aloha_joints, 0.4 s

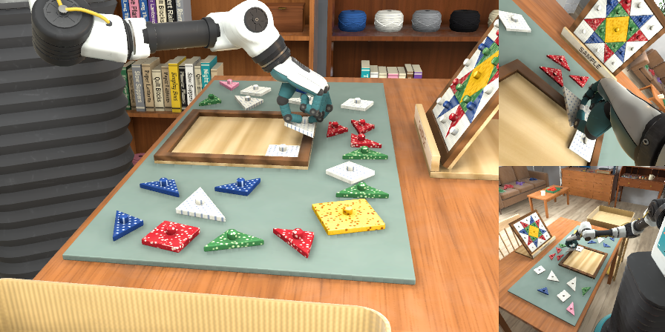R joints -5 43 97 24 -56 32, 432 -491 54, 0 0 -100, 93 -37 0, 3, tips 18 33 106, 18 57 108, 7 44 64, -10 42 57, -22 41 53. Torso joints 361. Base. Camera -15 -1432 414, 31 87 -39, 94 -34 -3
[-0.079, 0.757, 1.691, 0.418, -0.984, 0.567, 0.03, 0.018, 0.033, 0.106, 0.018, 0.057, 0.108, 0.007, 0.044, 0.064, -0.010, 0.042, 0.057, -0.022, 0.041, 0.053, 0.361, 0.000, 0.000, 0.000]

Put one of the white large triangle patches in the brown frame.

[-0.113, 0.651, 1.799, 0.273, -1.073, 0.642, 0.00, 0.017, 0.034, 0.105, 0.019, 0.052, 0.106, 0.007, 0.044, 0.065, -0.010, 0.042, 0.058, -0.021, 0.041, 0.053, 0.361, 0.000, 0.000, 0.000]
